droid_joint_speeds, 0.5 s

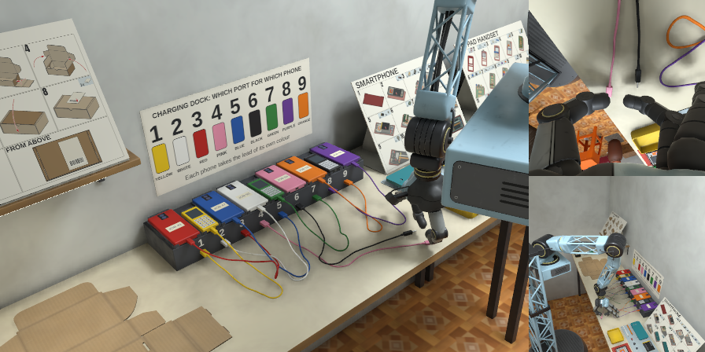R joints 59 73 16 128 37 -34 -44, 343 -291 32, 0 -15 -99, 70 -70 11, 20, tips 0 -23 158, 30 124 157, 0 20 161, -30 125 157. Torso joints 794. Base. Camera 17 808 822, 52 -71 -48, -83 -55 -8

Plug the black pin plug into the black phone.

[-0.31, -0.14, -0.12, -0.11, 0.24, 0.33, -0.31, 0.88, 0.000, 0.002, -0.001, 0.000, 0.000, 0.000, 0.000, 0.000, 0.000, 0.000, 0.000, 0.000, -0.001, 0.000, 0.000, 0.000]
